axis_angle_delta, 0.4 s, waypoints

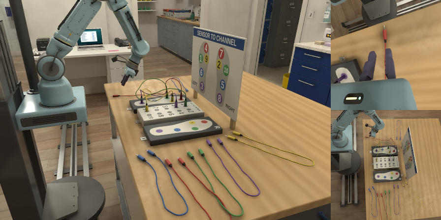R 385 55 81, -51 4 -86, 8 100 0, 23. Base. Camera 205 -1212 480, 28 87 -41, 95 -31 0

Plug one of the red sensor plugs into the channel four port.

position: -2.2 1.0 -3.9; rotation: 0.13 0.94 -0.31 16.6
base: 0.0 0.0 0.0
